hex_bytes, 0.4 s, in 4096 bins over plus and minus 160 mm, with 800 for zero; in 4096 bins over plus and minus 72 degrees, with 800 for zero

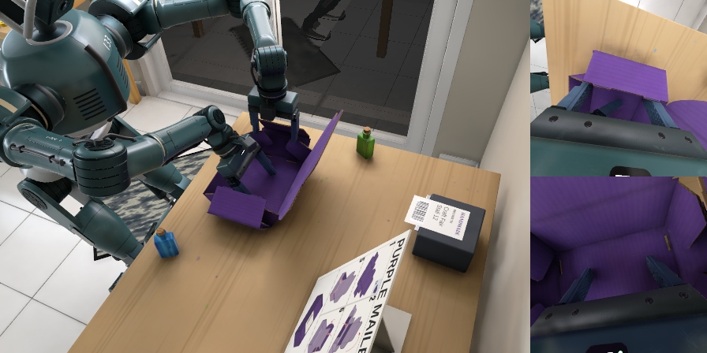R -80 834 714, 51 83 -23, -41 0 -91, 95. L -43 770 831, -3 100 0, 93 2 -37, 91. Base. Camera 852, -7 74 66, 100 9 0

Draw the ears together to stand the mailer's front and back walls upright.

8008008008008008002277E78578357D68068095E3800800800
